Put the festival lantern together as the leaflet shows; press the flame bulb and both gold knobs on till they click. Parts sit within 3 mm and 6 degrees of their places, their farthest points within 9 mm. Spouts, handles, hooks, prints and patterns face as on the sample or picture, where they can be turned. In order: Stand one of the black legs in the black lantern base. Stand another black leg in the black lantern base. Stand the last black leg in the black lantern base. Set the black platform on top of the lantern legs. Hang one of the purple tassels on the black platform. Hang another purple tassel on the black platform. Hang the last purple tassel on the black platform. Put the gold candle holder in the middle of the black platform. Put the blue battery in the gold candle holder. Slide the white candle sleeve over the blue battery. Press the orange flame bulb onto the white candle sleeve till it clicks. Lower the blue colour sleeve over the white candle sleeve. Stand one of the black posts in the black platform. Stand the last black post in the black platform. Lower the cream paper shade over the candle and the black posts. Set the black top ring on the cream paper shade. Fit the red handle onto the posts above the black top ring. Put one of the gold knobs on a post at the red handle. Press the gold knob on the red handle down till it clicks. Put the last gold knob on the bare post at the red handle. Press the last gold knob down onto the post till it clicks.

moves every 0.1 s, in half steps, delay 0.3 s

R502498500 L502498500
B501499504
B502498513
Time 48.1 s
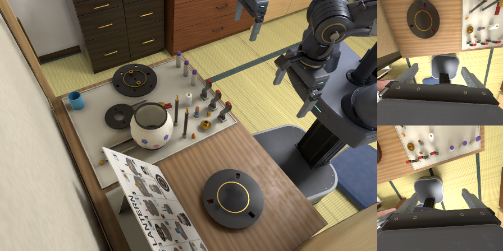C554 R554637449500600500465500594110e612552495 L574633367500600500465500594110e648552357

B504495526
B506493539
B508491552
B510489562
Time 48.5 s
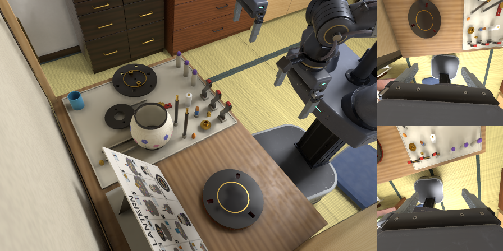C554 R553637445500600500462500592110e608552494 L575632364500600500462500592110e650552357

B511488568
B512487574
B512486578
B513486579
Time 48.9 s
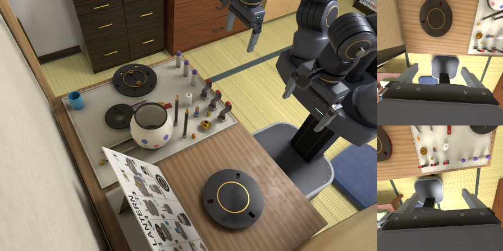C554 R547637429500600500447500585110e593552486 L583632353500600500447500585110e658552358

B512487576
B512487573
B510489564
B509490555
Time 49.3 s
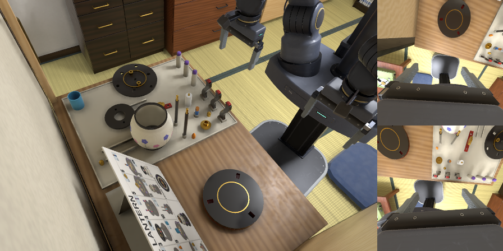C554 R543637409500600500431500572110e580552476 L594632341500600500431500572110e665552361

L502500502 B507492544
B505494533
B503497519
hold
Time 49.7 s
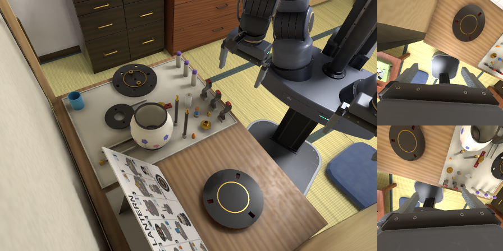C554 R544637388500600500418500557110e565552459 L607632332500600500418500557110e674552366

hold
hold
hold
hold
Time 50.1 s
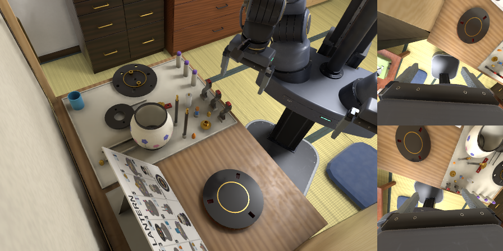C554 R545637385500600500416500554110e564552456 L609633331500600500416500555110e676552367

R500490502500494500460
R501484506500488500460
R496492515500478500460
R490506524500470500460
R484530537500464500460
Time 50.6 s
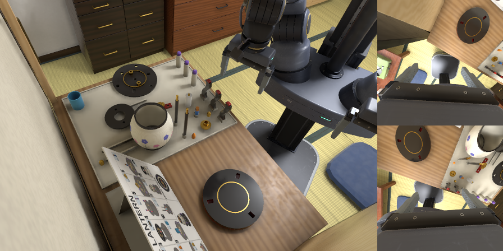C554 R545636385500600500415500552110e564552457 L609633331500600500416500555110e675552367

R483550545500462500460
R486558551500460500468
R488558551498462500500
R488560553500460502500
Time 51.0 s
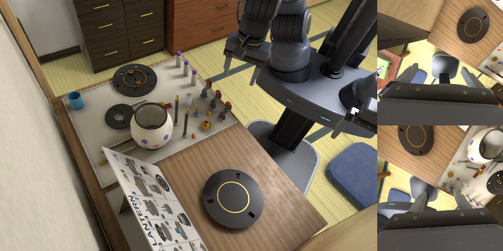C554 R543638389500600500406500535062e565551459 L609633331500600500416500555110e675552367

R490558550500462502500
R492558550500462500500
R495558554500460500500
R499558553500460500500
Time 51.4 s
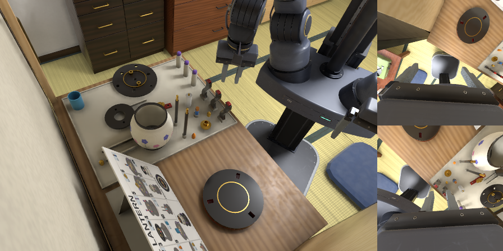C554 R540651400500600500400500507030e565552462 L609633331500600500416500555110e675552367

R501558553500460500500
R502560550500462500500
R505556542500464502500
R505550528500468502500
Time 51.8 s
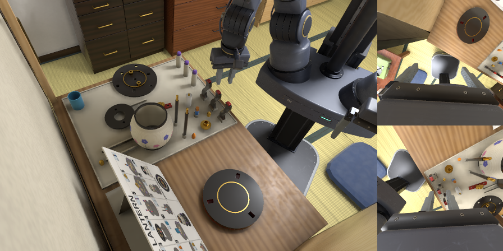C554 R538665412500600500403500475030e564552461 L609633331500600500416500555110e675552367

R502542514500476500500
R501530506500484500500
R502516502500492500500
hold
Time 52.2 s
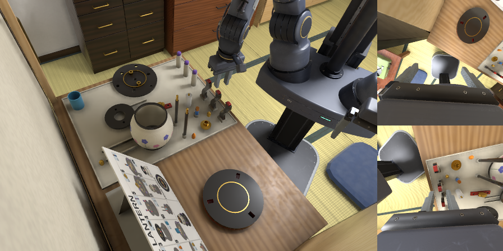C554 R538677419500600500412500452030e559554457 L609633331500600500416500555110e675552367

hold
hold
hold
hold
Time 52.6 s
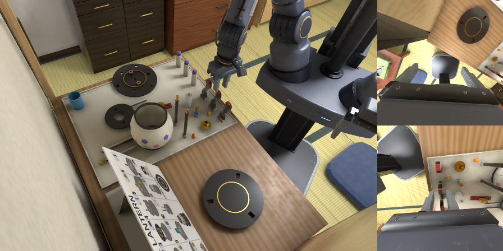C554 R539680419500600500415500447030e557554455 L609633331500600500416500555110e675552367

hold
R502498502
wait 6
R500514500
R500532500500498500500
R500550500
R502554502
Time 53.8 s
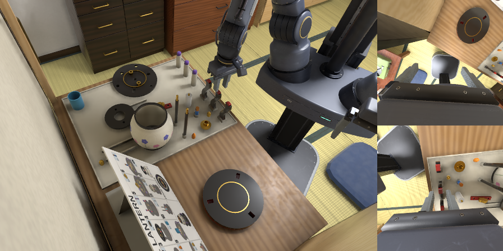C554 R538681419500600500415500447030e556555455 L609633331500600500416500555110e675552367

R502546502
R502530502
R502514502
hold
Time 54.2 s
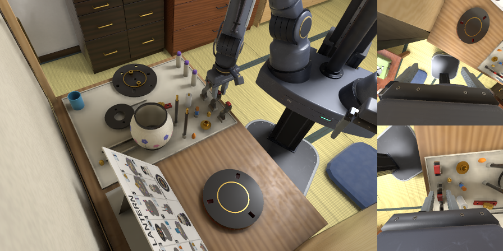C554 R538692419501600500415501447030e548559445 L609633331500600500416500555110e675552367

hold
R500498500498500500470
hold
hold
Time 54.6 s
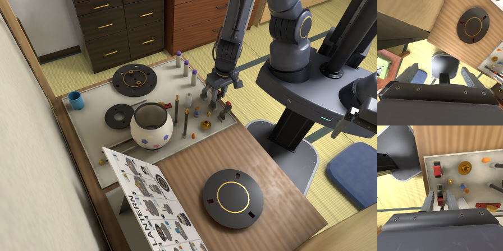C554 R539694419500600500415500447030e547561443 L609633331500600500416500555110e675552367

hold
hold
hold
hold
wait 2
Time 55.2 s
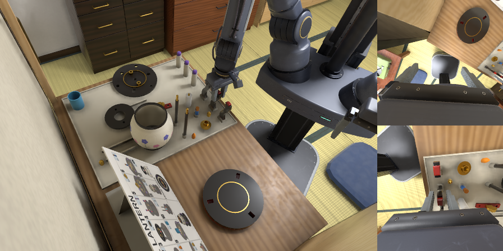C554 R538693419500600499415500447030e547561443 L609633331500600500416500555110e675552367

hold
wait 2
R502488502
R502474500
R502462498500504500500
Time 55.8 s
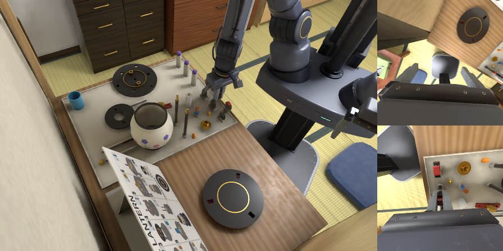C554 R538693419500600499415500447011e547561443 L609633331500600500416500555110e675552367

R498456490500510500500
R492454463500520500500
R489456433500526500500
R491466410502528500500
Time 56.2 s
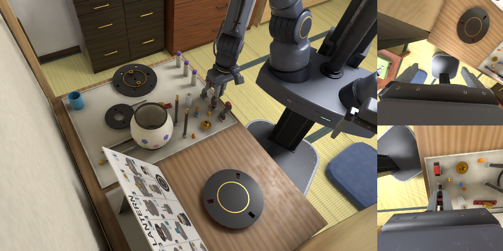C554 R538688419500600499414500448011e550558448 L609633331500600500416500555110e675552367

R496478399500528500500
R507490395500528500500
R517496394498530500500
R527500394498530500500
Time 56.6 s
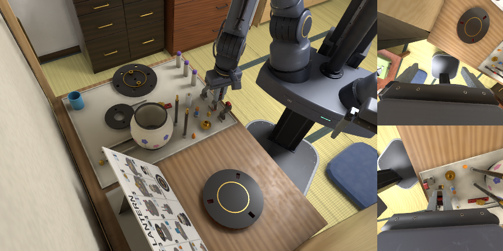C554 R536679401500600500406500467011e552557444 L609633331500600500416500555110e675552367

R532502399500528500500
R534502401500526500500
R534502401498528500500
R534502401498528500500
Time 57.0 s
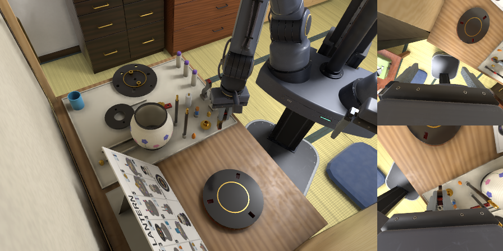C554 R540679381500600500401500486011e552560432 L609633331500600500416500555110e675552367

R536502399498528500500
R535502405500528500500
R534506409500526500500
R523520433498524500500
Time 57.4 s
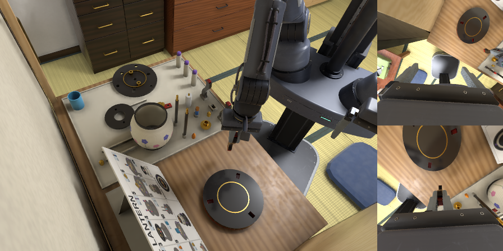C554 R547680360500600500400500506011e555564416 L609633331500600500416500555110e676552367

R514530461498520500500
R506528485498512500500
R501518496500506500500
hold
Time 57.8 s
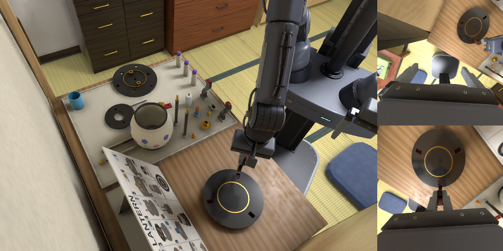C554 R553684343500600500403500526011e560572400 L609633330500600500416500555110e676552367

hold
hold
hold
hold
